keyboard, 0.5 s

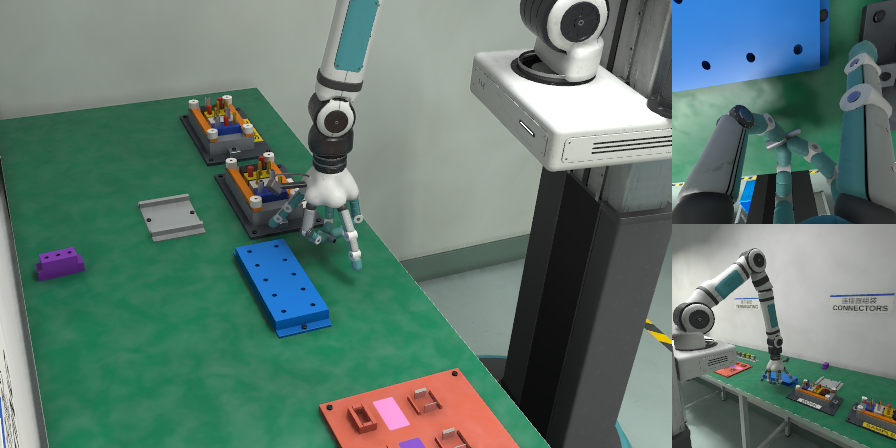R 13 844 1292, 0 100 0, 64 0 76, 8, tips 0 -12 132, 102 -33 139, 7 10 133, -7 10 133, -94 -31 142. Base. Camera 884, 2 53 85, 100 -3 0

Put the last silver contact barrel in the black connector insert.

> a1 r3 w1 x8 little 1 1 1
